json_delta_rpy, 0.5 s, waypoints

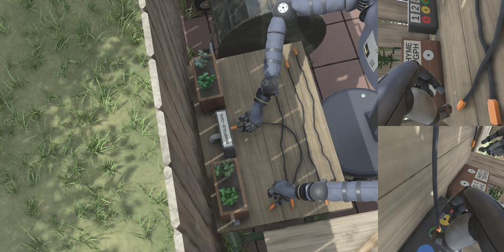R 672 83 46, 87 -1 -49, -10 98 -18, 11, tips 15 28 125, 15 66 125, 7 43 74, -10 41 66, -21 39 59. L 614 426 49, 59 27 -76, -49 87 -6, 11, tips 15 -28 124, 15 -65 125, 6 -44 74, -10 -40 66, -21 -39 59. Base. Camera 764 845 1894, 6 -40 -91, -97 18 -15

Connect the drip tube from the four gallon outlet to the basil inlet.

{"right": {"position": {"x": -0.2, "y": 0.0, "z": 0.2}, "thumb": {"thumb_x": -0.1, "thumb_y": 0.1, "thumb_z": 0.0}, "index": {"index_x": -0.2, "index_y": -0.3, "index_z": 0.0}, "middle": {"middle_x": -0.9, "middle_y": 0.2, "middle_z": -0.3}, "ring": {"ring_x": 0.0, "ring_y": 0.0, "ring_z": 0.2}, "little": {"little_x": 0.2, "little_y": 0.0, "little_z": 0.0}}, "left": {"position": {"x": 6.1, "y": 3.9, "z": -0.2}, "rotation": {"roll": 0.0, "pitch": 0.0, "yaw": -0.4}, "thumb": {"thumb_x": 0.4, "thumb_y": 0.4, "thumb_z": -0.3}, "index": {"index_x": -0.4, "index_y": 0.0, "index_z": -0.2}, "middle": {"middle_x": -0.1, "middle_y": -0.1, "middle_z": 0.2}, "ring": {"ring_x": 0.0, "ring_y": 0.0, "ring_z": -0.2}, "little": {"little_x": 0.3, "little_y": 0.1, "little_z": -0.8}}, "base": {"forward": -0.1, "left": 0.0, "turn_left": 0.0}}
